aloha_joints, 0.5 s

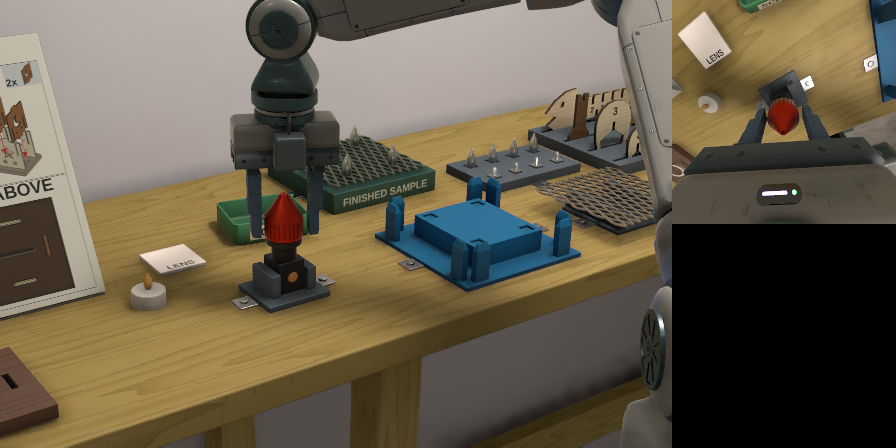R joints 34 47 76 98 -48 74 -107, 550 126 86, 0 1 -100, -36 -93 0, 52. Torso joints 441. Camera -432 680 576, 78 -49 -40, -53 -85 1
[0.591, 0.827, 1.318, 1.710, -0.829, 1.288, -1.861, 0.47, 0.441]

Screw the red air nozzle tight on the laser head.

[0.622, 0.971, 1.477, 1.708, -0.975, 1.417, -2.741, 0.47, 0.441]
